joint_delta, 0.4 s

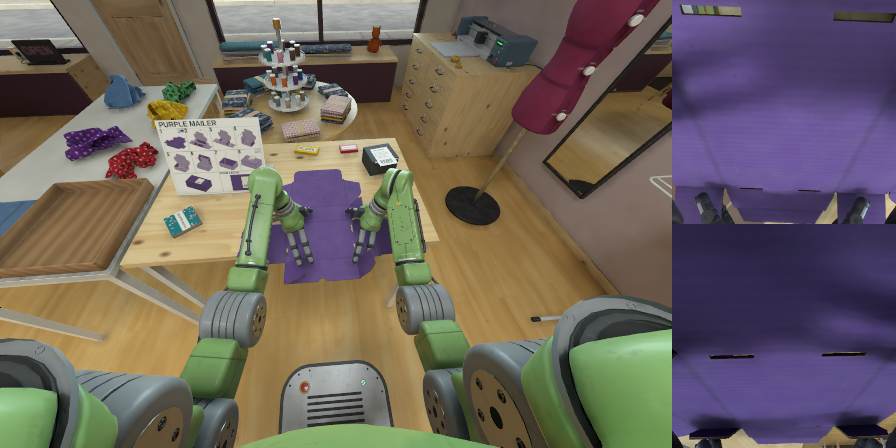R joints 0 -1 59 53 151 141 -46, 535 -97 4, -1 41 -91, -100 -1 1, 126, tips 18 -101 127, 18 101 129, -18 102 129, -18 -102 129. L joints -7 -4 73 41 71 -137 -114, 532 60 24, -1 -31 -95, 100 1 -2, 126, tips 18 102 127, 18 -104 127, -18 -102 129, -18 102 129. Torso joints 604. Base. Camera 108 -6 643, 61 -4 -79, -7 -100 0

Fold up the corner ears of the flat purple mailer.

R499504498496499500500500t500500500i500502499m500500499r500500499 L476510455515441536483500t501500500i500502501m500499499r500501500 B500500500
